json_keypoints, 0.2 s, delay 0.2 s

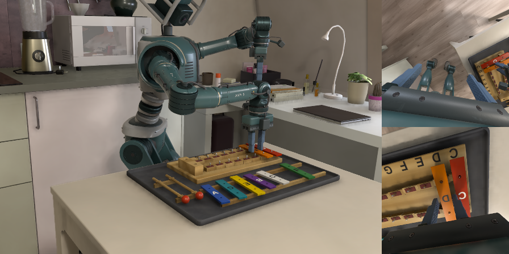R 413 -315 898, 0 0 -100, 73 69 0, 33. L 416 2 1114, 0 0 -100, 0 -100 0, 110. Base. Camera 369 -1697 1334, -13 96 -26, 99 14 2
{"right": {"points": [412.6, -314.9, 1017.9, 393.8, -333.0, 897.8, 432.1, -296.9, 897.9]}, "left": {"points": [416.1, 1.8, 1233.5, 416.2, -63.1, 1113.5, 416.1, 66.9, 1113.5]}, "base": [0.0, 0.0, 0.000]}

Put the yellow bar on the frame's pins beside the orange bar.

{"right": {"points": [413.3, -315.8, 1030.4, 394.5, -333.9, 910.3, 432.9, -297.6, 910.5]}, "left": {"points": [416.5, 2.0, 1233.3, 416.6, -62.9, 1113.3, 416.5, 67.1, 1113.3]}, "base": [0.0, 0.1, 0.000]}
